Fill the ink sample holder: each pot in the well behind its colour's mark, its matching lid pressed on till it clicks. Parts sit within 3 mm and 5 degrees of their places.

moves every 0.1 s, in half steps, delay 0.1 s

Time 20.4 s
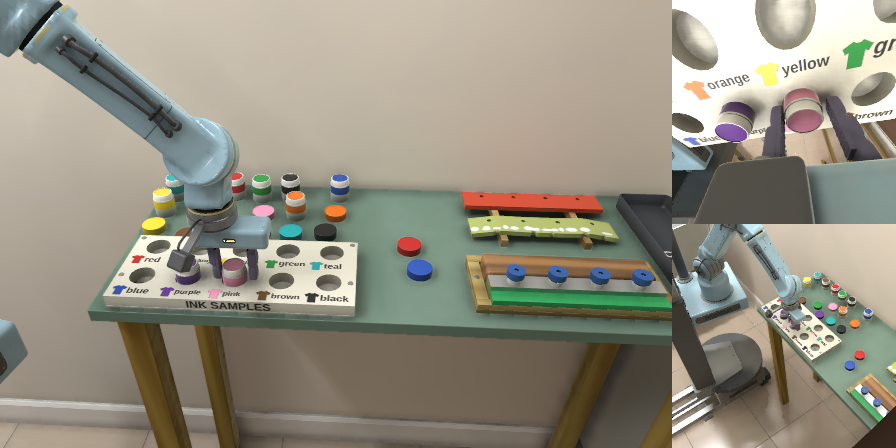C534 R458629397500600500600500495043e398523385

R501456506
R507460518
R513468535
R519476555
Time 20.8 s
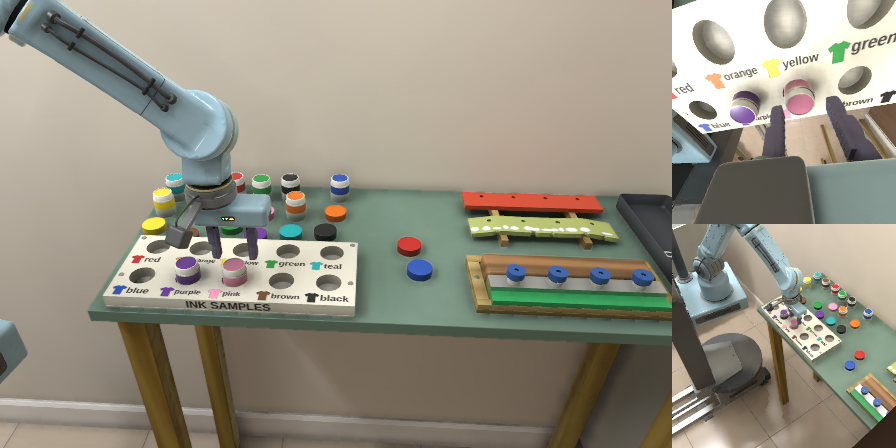C534 R459620400500600500600500495043e394521385

R526484572
R530492586
R534496594
R535500597
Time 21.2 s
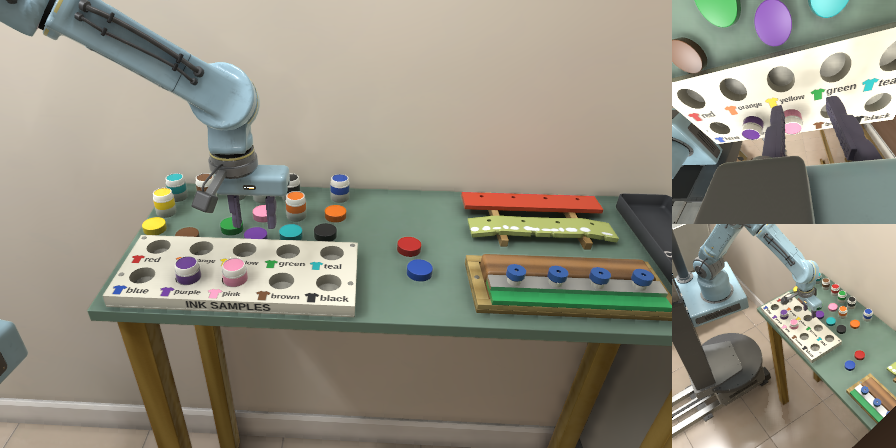C534 R465617416500600500600500495043e397524392

R535504597
R535508597
R532512590
R528514576
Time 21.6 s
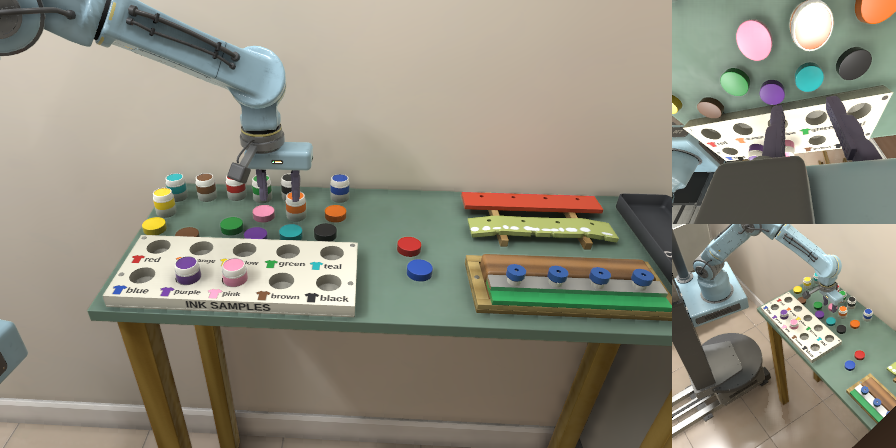C534 R472618437500600499600500495043e404533403

R521516561
R515516539
R507514523
R504508508
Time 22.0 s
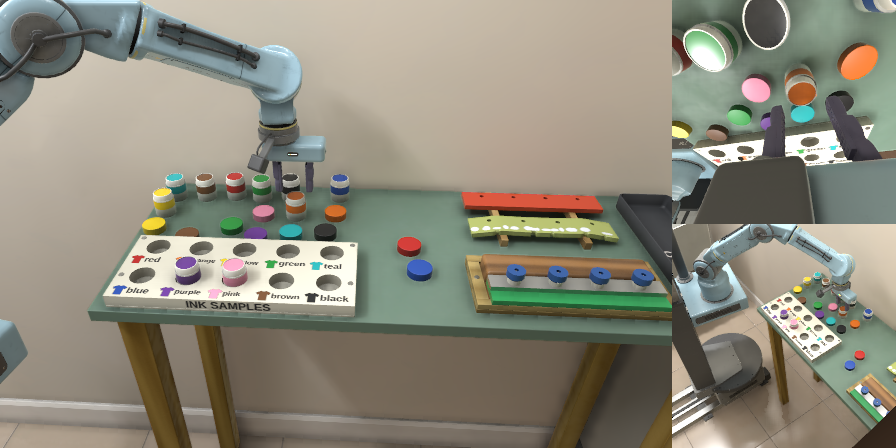C534 R477621448500600499600500495043e409542411

hold
R500500500
hold
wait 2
R500510500
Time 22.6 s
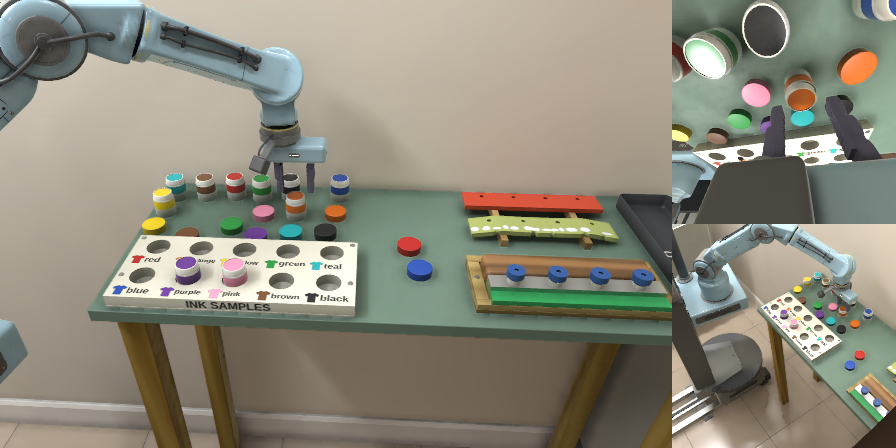C534 R477622449500600500600500495043e409543412

R497520500
R499530502
R500532500
R500530500
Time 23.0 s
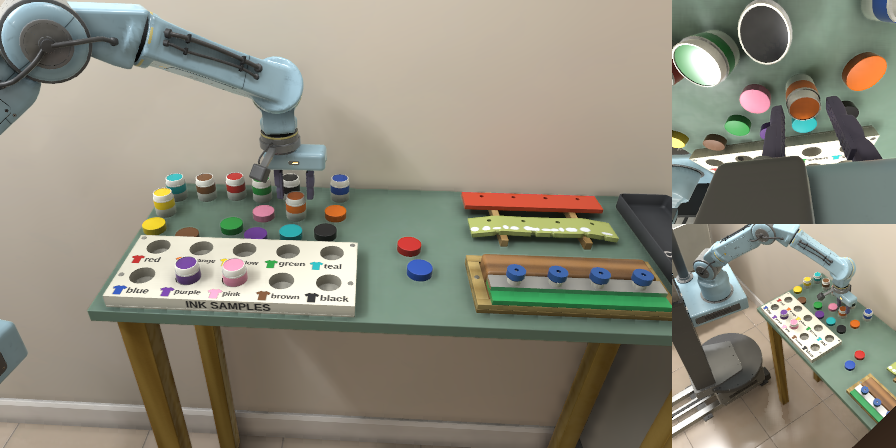C534 R477627449500600500600500495043e410545412

R500522500
R502510501
R503504500
hold
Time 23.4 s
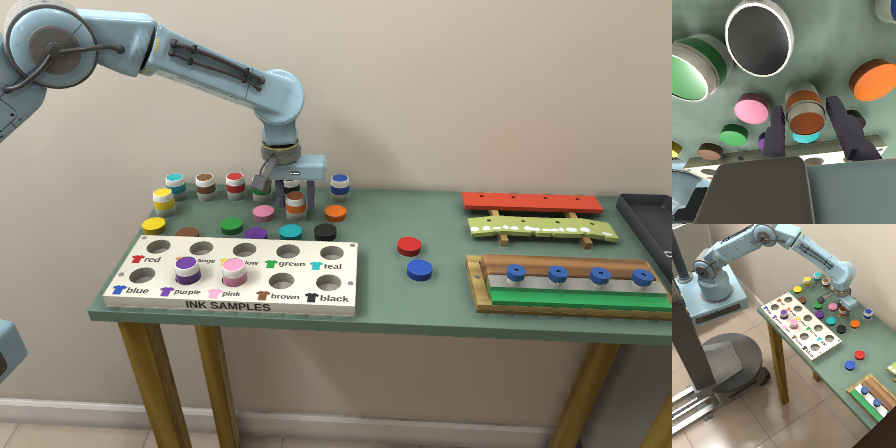C534 R477631449500600499600500495043e411546413

hold
R500500500502500501492
hold
hold
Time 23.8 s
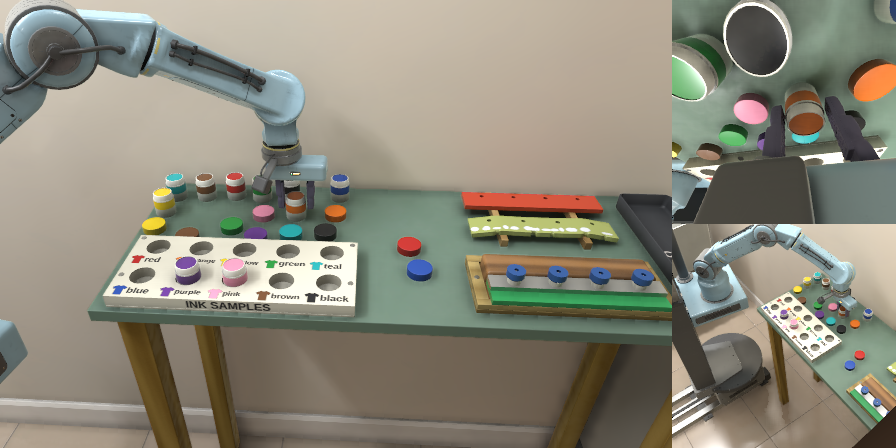C534 R477631449500600500600500495037e411547413

R500500500500500500496
hold
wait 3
R500498500
R497484498
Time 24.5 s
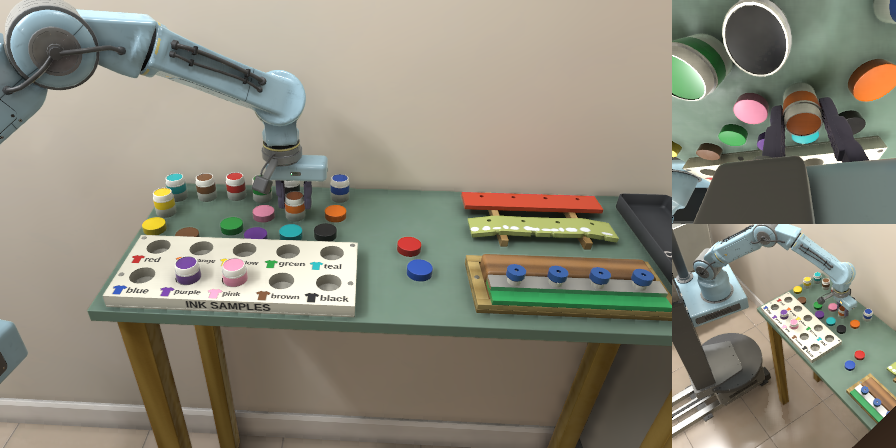C534 R477631449500600500600500495036e412547413

R492468494
R479462481
R465464466
R451470452
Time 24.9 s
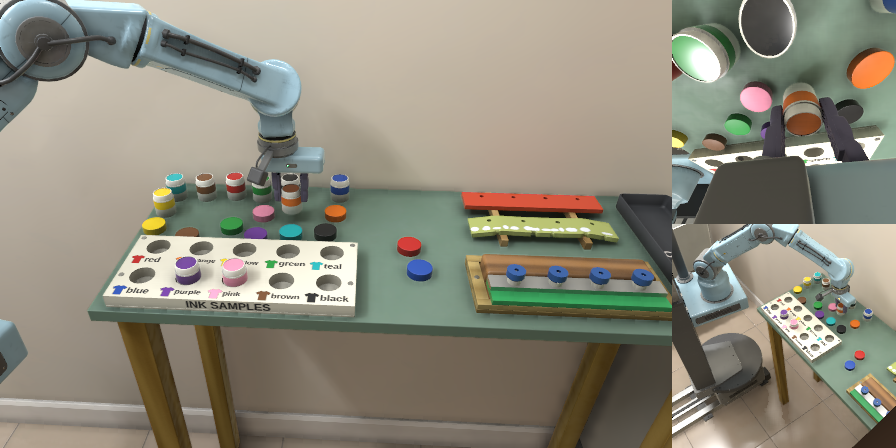C534 R474625446500600500600500495036e407539409

R436474442
R430480434
R428486433
R425494430
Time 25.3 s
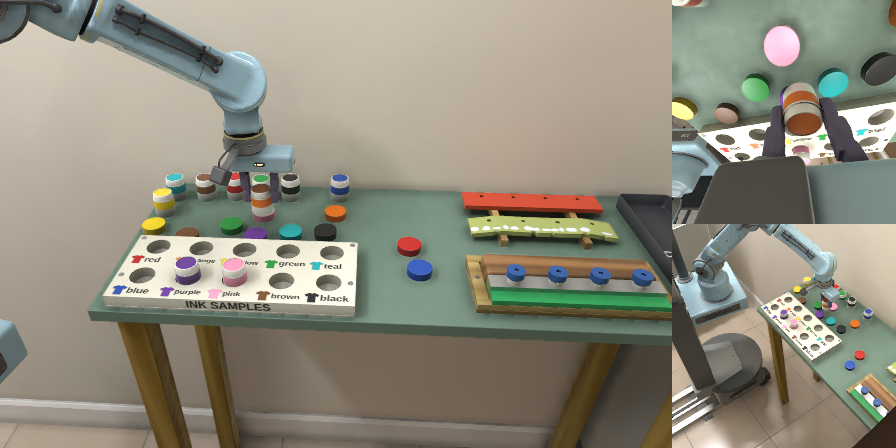C534 R462620436500600501600500495036e398529402

R426498432
R436504442
R449510451
R464514465
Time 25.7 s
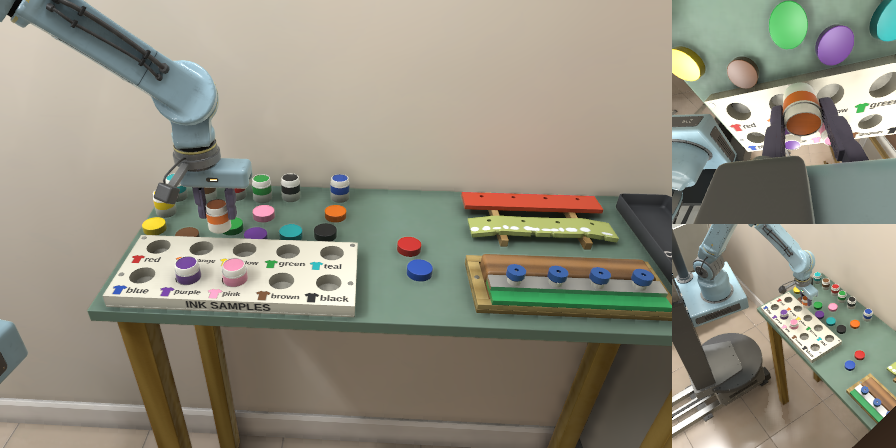C534 R447619422500600501600500495036e387519394

R479516481
R490514493
R498510499
hold
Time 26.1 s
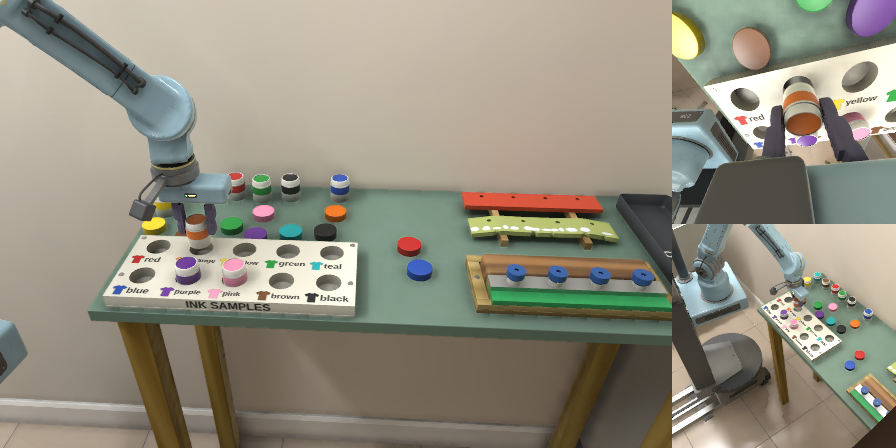C534 R441623416500600500600500495036e385517392

hold
hold
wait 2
R500504500
R500512500
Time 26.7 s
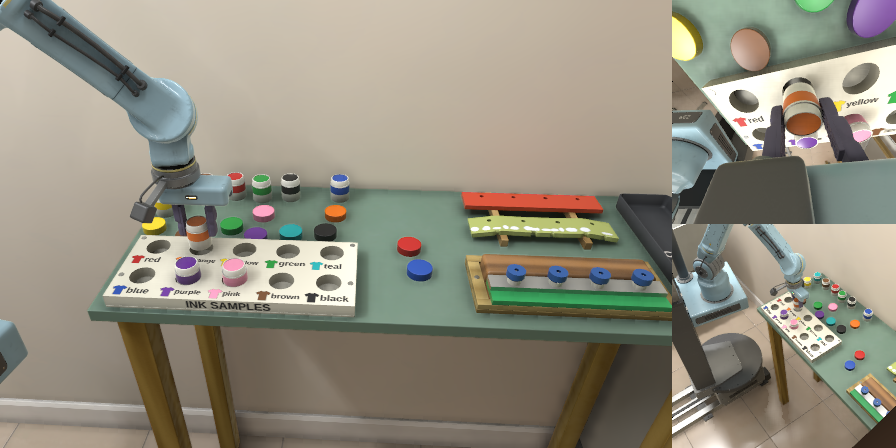C534 R441623417500600500600500495036e385517392

R500522500
R500528500
R500524500
R500518500
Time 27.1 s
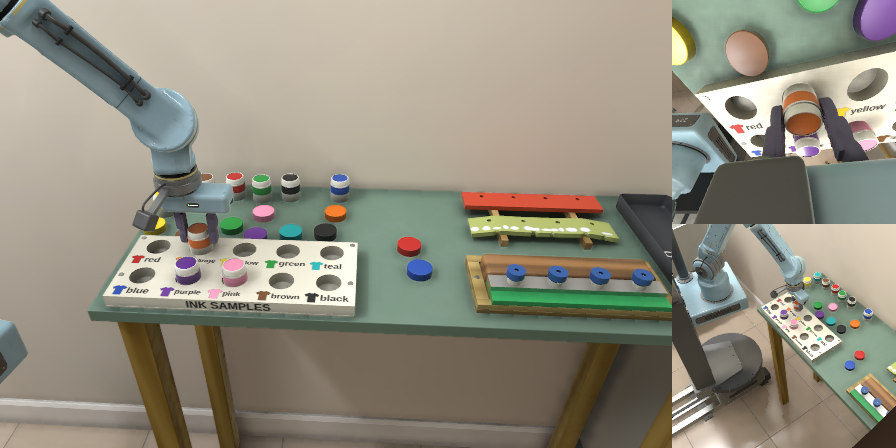C534 R441627417500600500600500495036e388519393

hold
hold
hold
R500500500498500499510
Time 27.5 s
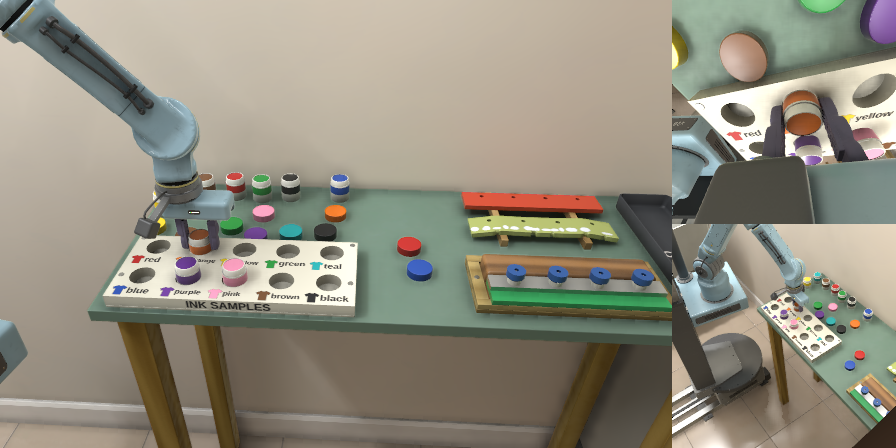C534 R441630417500600500600500495036e389520394

R500500500498500499507
hold
hold
R500498500
R499492502
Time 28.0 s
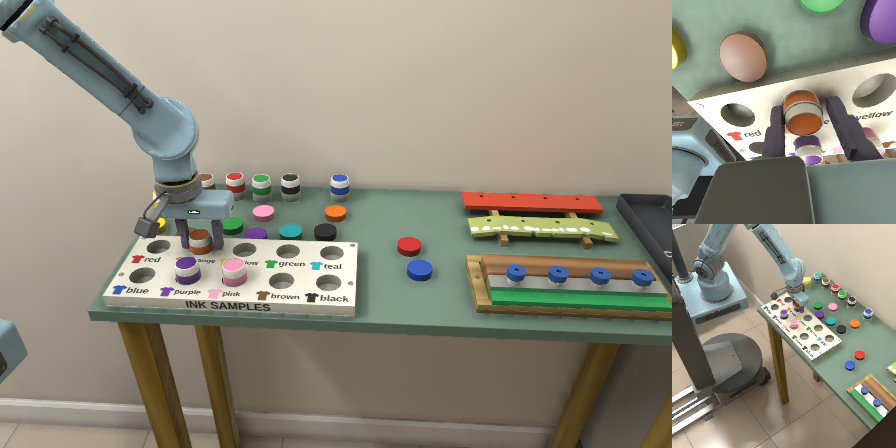C534 R441630417500600500600500495043e389520394

R497478500
R497462500
R495456506
R491464518
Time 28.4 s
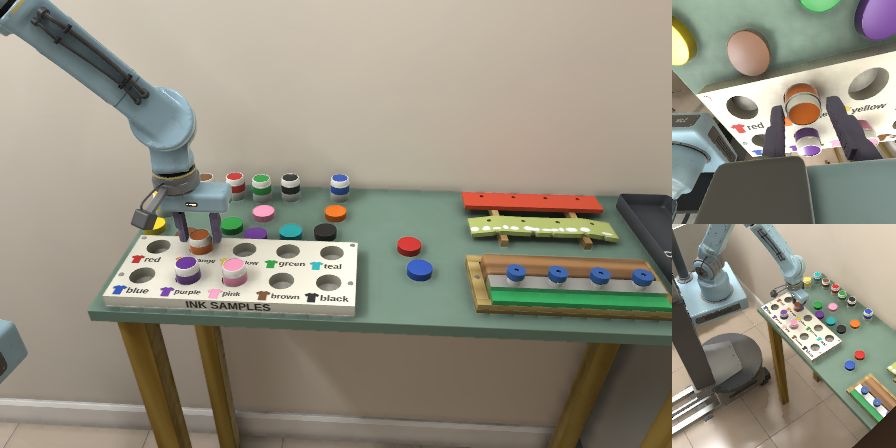C534 R441625417500600500600500495043e386518393

R482470537500498500500
R473478555502496501500
R464486571502496501500
R457490583500496500500
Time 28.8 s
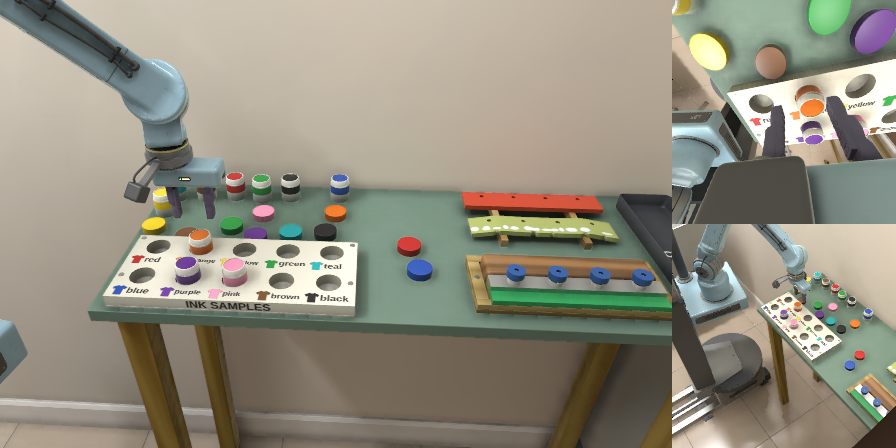C534 R437618424500600500600500497043e381516394

R456496587500496500500
R456502587500494500500
R455506589500494500500
R454508591500496500500
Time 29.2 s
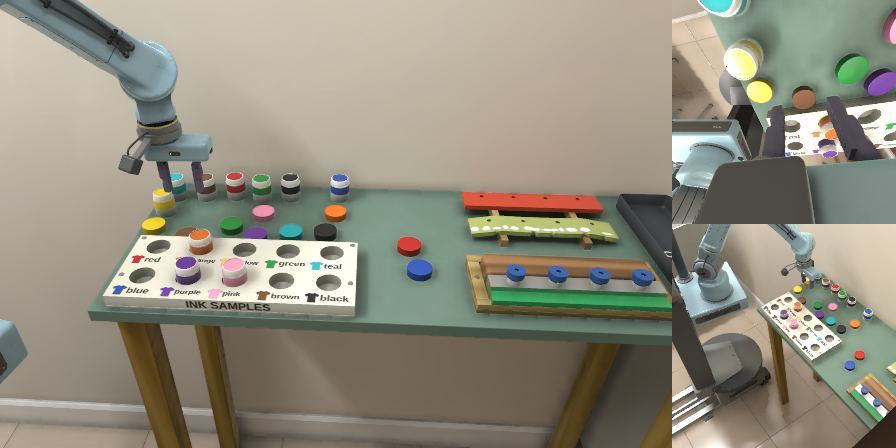C534 R428617442500600500600500500043e378516401

R457512583500496500500
R464516571500496500500
R474516551
R486516532502498501500
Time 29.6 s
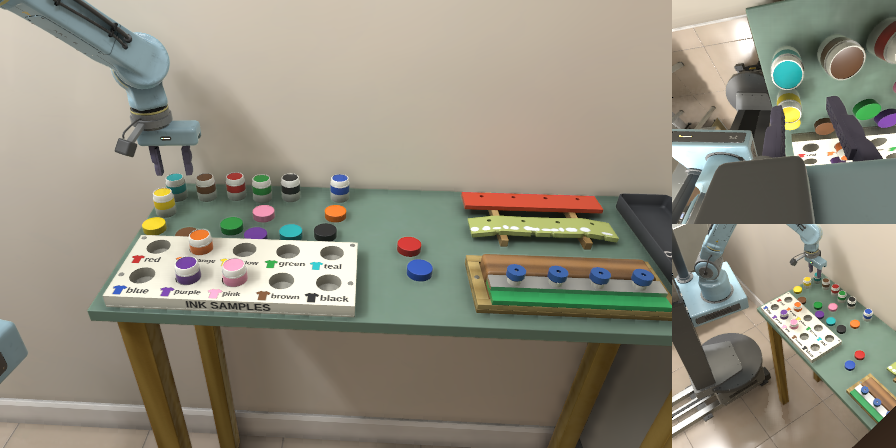C534 R419620460500600500600500504043e376520410

R492512517
hold
hold
hold
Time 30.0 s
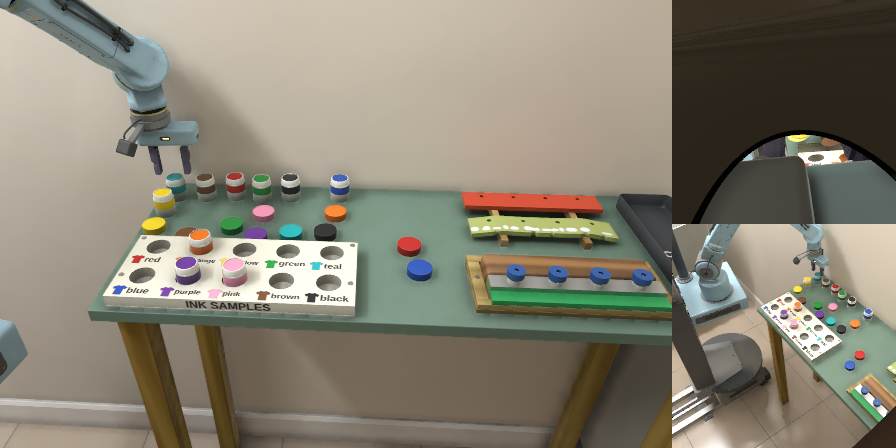C534 R417622465500600500600500504043e377521413

hold
hold
R500510500
R500520500
R502528501
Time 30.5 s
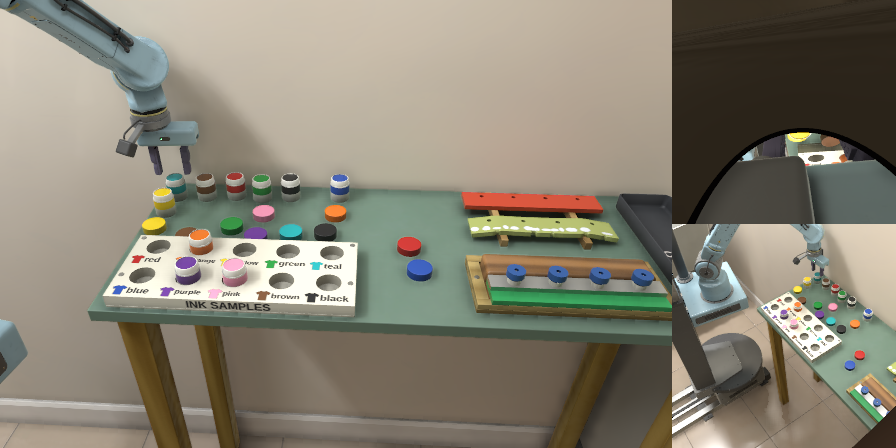C534 R417623465500600500600500504043e377521414

R500530500
R500528500
R500520500
R503510500
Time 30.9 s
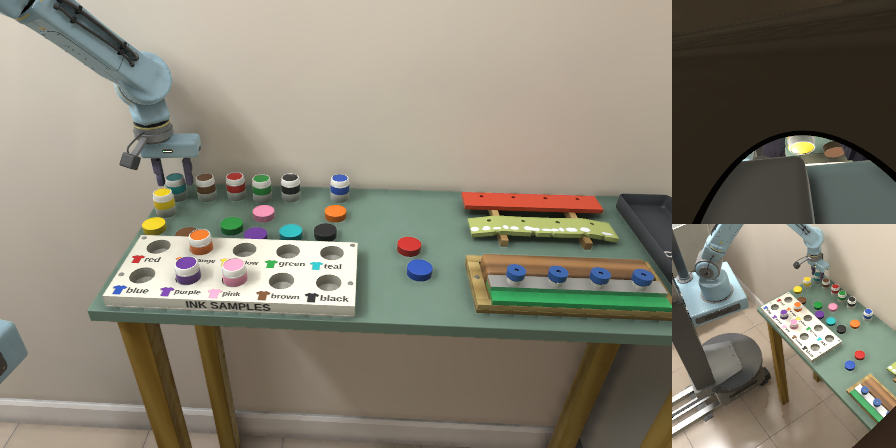C534 R417629465500600500600500504043e379524417

R503504500
R500502500
hold
R500500500500500500491
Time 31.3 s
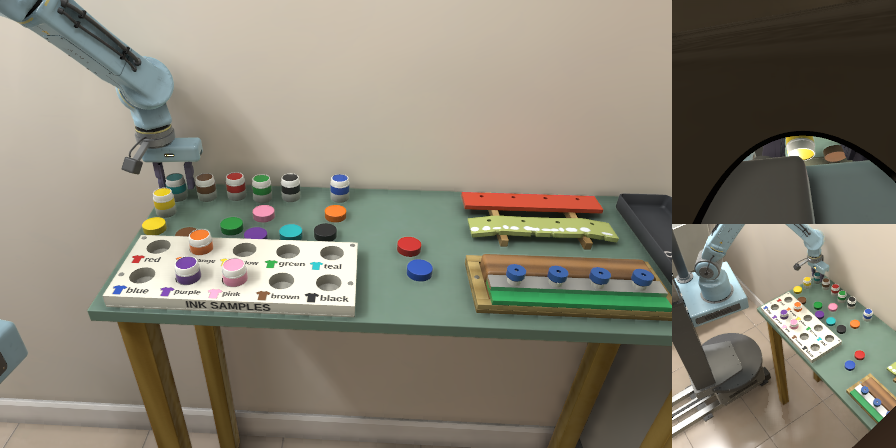C534 R417630465500600500600500504043e380524417

hold
hold
hold
hold
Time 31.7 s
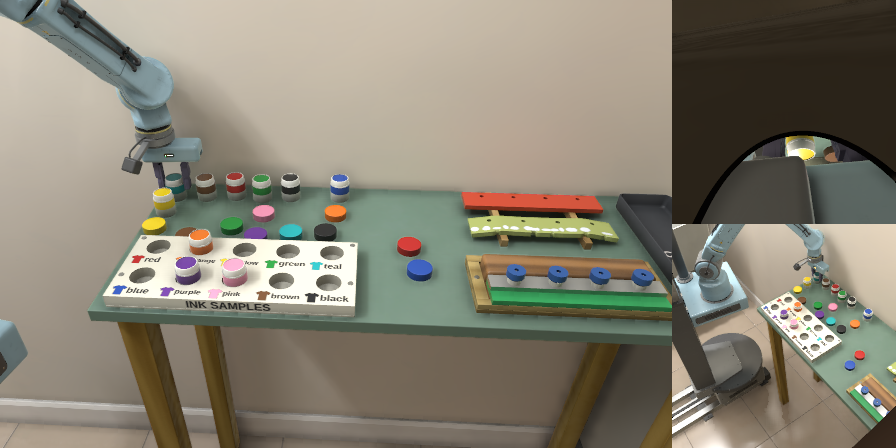C534 R417630465500600500600500504036e380524417

R500500500500500500497
R500490500500500500497
R500474500
R504456498
